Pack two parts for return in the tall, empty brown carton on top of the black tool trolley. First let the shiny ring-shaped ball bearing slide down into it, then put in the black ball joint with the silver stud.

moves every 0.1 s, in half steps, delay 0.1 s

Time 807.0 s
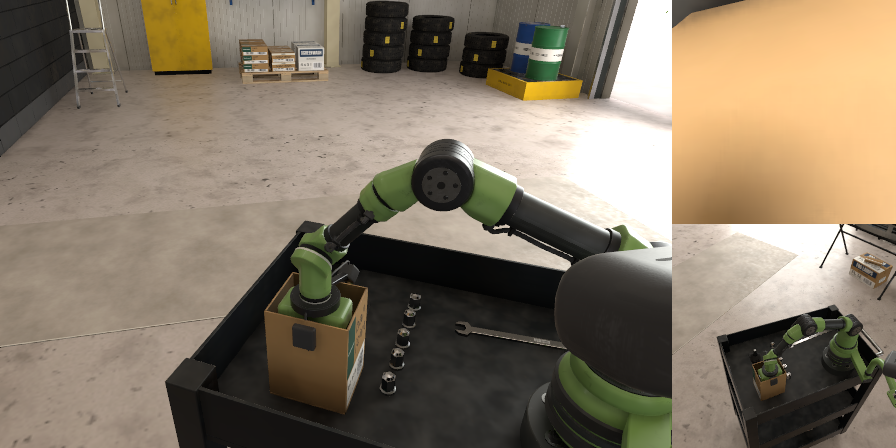C529 R494633379500600500595500469064

R500496500
R500476500
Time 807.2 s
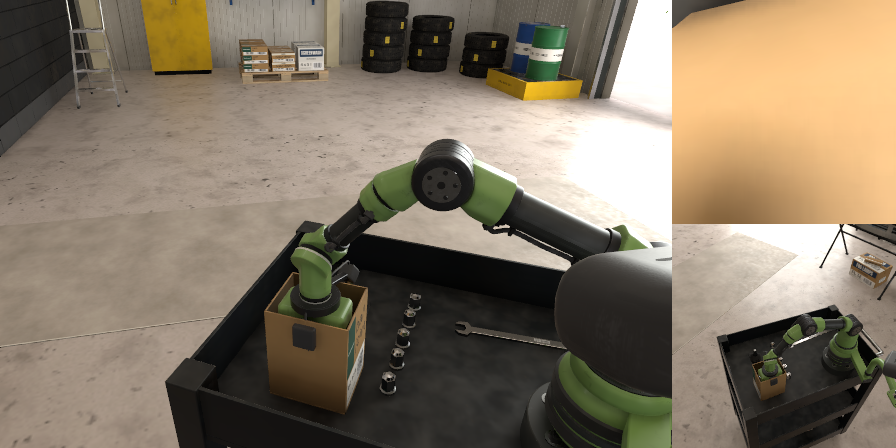C529 R494633379500600500595500469064

R500450500
R500416500
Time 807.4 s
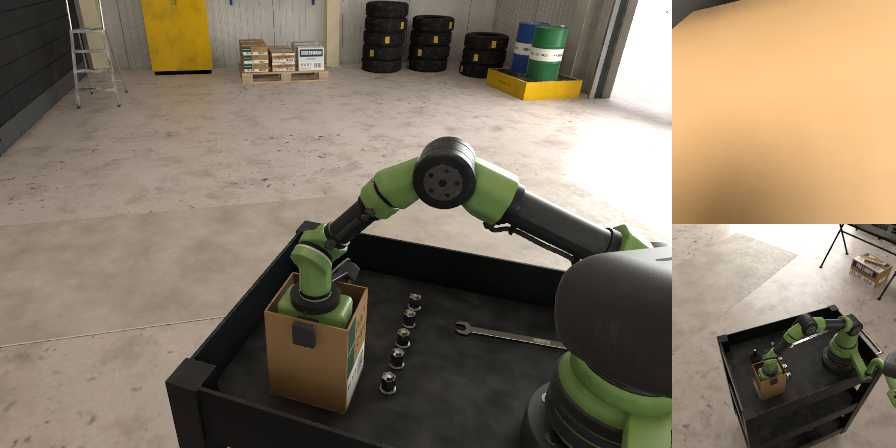C529 R494631379500600500595500469064

R498388500
R500370500
